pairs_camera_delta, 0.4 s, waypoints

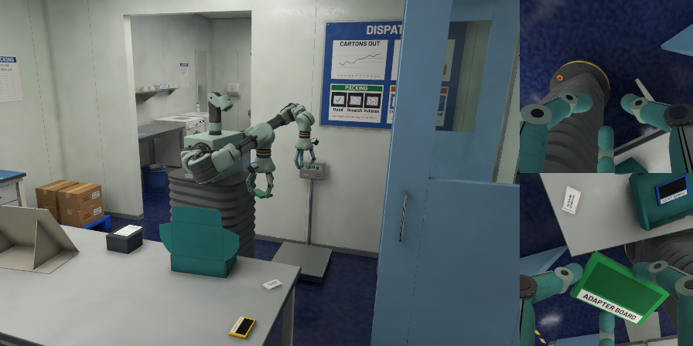R 13 79 1562, -1 97 26, -46 -24 86, 61, tips 0 -36 146, 34 20 146, -35 21 146. L 226 -37 2006, -2 96 26, 92 12 -37, 37, tips 0 27 147, 22 -13 147, -23 -14 147. Base. Camera 1619, 1 -97 -26

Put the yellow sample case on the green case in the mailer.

R: position x=+1 y=+0 z=+0 grip=-15 thumb thumb_x=+0 thumb_y=+9 thumb_z=-2 index index_x=-19 index_y=-7 index_z=-5 middle middle_x=+19 middle_y=-7 middle_z=-5 | L: position x=+1 y=+0 z=+0 grip=-1 thumb thumb_x=+0 thumb_y=+0 thumb_z=+0 index index_x=+0 index_y=+0 index_z=+0 middle middle_x=+0 middle_y=+0 middle_z=+0 | base forward=+7 left=+26 turn_left=-9.3
